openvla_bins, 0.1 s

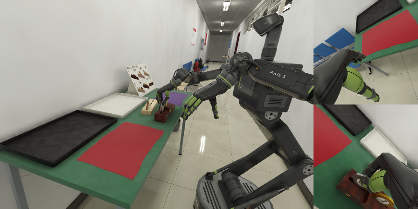R 32 -5 1049, -10 94 33, -98 -14 11, 1, tips 15 37 124, 20 53 126, 4 52 125, -13 48 121, -28 49 110. L 166 40 627, -5 94 33, 100 5 1, 96, tips 15 12 123, 21 -106 124, 4 -106 125, -13 -107 122, -28 -104 102. Base. Camera 1235, 6 -94 -33

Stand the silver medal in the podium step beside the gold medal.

127 129 128 128 128 128 0 128 128 128 128 128 128 128 128 128 128 128 128 128 128 128 128 128 128 128 128 128 255 128 128 128 128 128 128 128 128 128 128 128 128 128 128 128 128 128 128
